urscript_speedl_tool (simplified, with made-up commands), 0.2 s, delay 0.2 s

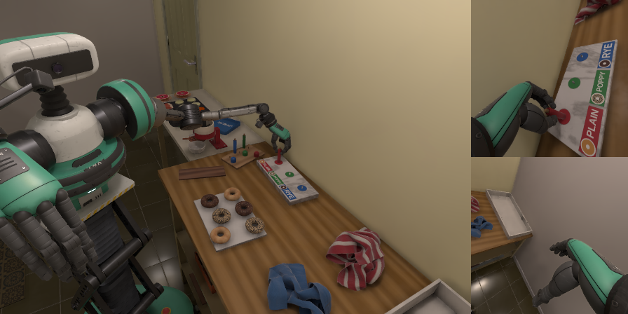R -231 304 268, 0 100 0, 85 0 -53, 96, tips 15 -12 123, 21 106 124, 4 106 125, -13 107 122, -28 104 102. L 213 749 1189, 0 100 3, -94 -1 34, 11, tips 15 -32 124, 24 -58 125, 6 -59 125, -10 -42 57, -22 -41 51. Base. Camera 841, 0 55 83, 100 0 0

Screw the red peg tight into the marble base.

right: speedl(in_tool([0.000, 0.000, 0.000, 0.00, 0.00, 0.00]), a=5)
right: rq_move(0)
right: set_thumb([0.000, 0.000, 0.000])
right: set_index([0.000, 0.000, 0.000])
right: set_middle([0.000, 0.000, 0.000])
right: set_ring([0.000, 0.000, 0.000])
right: set_little([0.000, 0.000, 0.000])
left: speedl(in_tool([0.000, -0.002, -0.001, -0.02, 0.02, -1.78]), a=5)
left: rq_move(214)
left: set_thumb([0.000, 0.000, 0.000])
left: set_index([0.000, 0.000, 0.000])
left: set_middle([0.000, -0.006, -0.002])
left: set_ring([0.000, 0.000, 0.000])
left: set_little([0.000, 0.000, 0.000])
set_base([0.000, 0.000, 0.00])
